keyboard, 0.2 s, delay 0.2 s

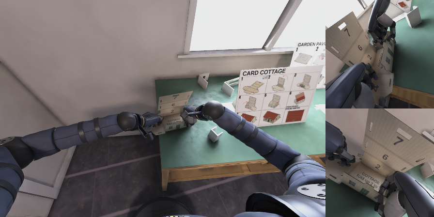R 118 552 384, -12 99 -8, -26 5 96, 0, tips 18 41 104, 20 54 106, 6 45 63, -11 43 56, -22 42 51. L -40 572 360, 7 99 8, -68 10 -72, 28, tips 16 -17 107, 16 -76 107, 6 -44 74, -10 -40 66, -22 -39 59. Base. Head -10 49. Camera 590, 0 75 66, 100 0 0

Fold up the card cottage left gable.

L> f6 w1
